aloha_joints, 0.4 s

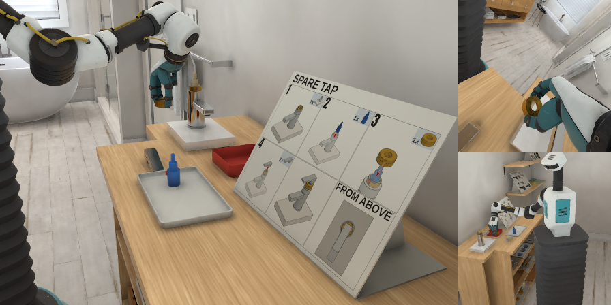R joints 22 46 85 80 -98 -70, 441 -410 988, 0 0 -100, 28 96 0, 41, tips 15 18 124, 24 73 125, 6 74 125, -10 43 56, -22 42 51. Torso joints 455. Base. Camera -375 -1354 1286, 71 61 -34, 65 -76 0
[0.388, 0.797, 1.478, 1.402, -1.703, -1.213, 0.42, 0.015, 0.018, 0.124, 0.024, 0.073, 0.125, 0.006, 0.074, 0.125, -0.010, 0.043, 0.056, -0.022, 0.042, 0.051, 0.455, 0.000, 0.000, 0.000]

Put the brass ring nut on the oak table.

[0.331, 0.690, 1.295, 1.291, -1.612, -1.439, 0.27, 0.017, 0.040, 0.119, 0.023, 0.064, 0.123, 0.006, 0.063, 0.122, -0.010, 0.043, 0.056, -0.021, 0.041, 0.051, 0.455, 0.000, 0.000, 0.000]
